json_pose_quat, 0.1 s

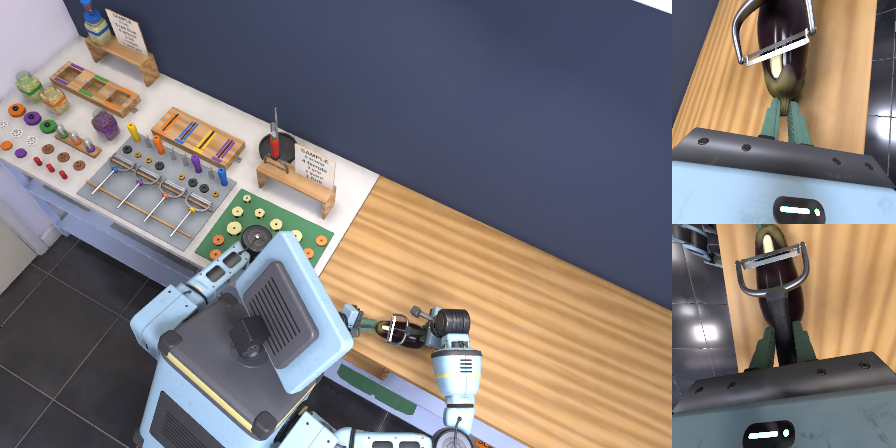R 523 -315 122, 3 21 -98, 91 40 11, 25. L 471 -163 34, 62 -55 -56, -73 -16 -66, 12. Base. Camera -57 -323 1612, 41 26 -87, 61 -79 5
{"right": {"position": [0.523, -0.315, 0.122], "rotation": [0.043, -0.539, -0.836, -0.095], "gripper": 0.025}, "left": {"position": [0.471, -0.163, 0.034], "rotation": [0.045, -0.599, 0.647, -0.469], "gripper": 0.012}, "base": [0.000, 0.000, 0.000]}

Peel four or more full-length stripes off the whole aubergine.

{"right": {"position": [0.532, -0.335, 0.120], "rotation": [0.047, -0.543, -0.833, -0.099], "gripper": 0.000}, "left": {"position": [0.471, -0.161, 0.034], "rotation": [0.046, -0.600, 0.647, -0.468], "gripper": 0.008}}
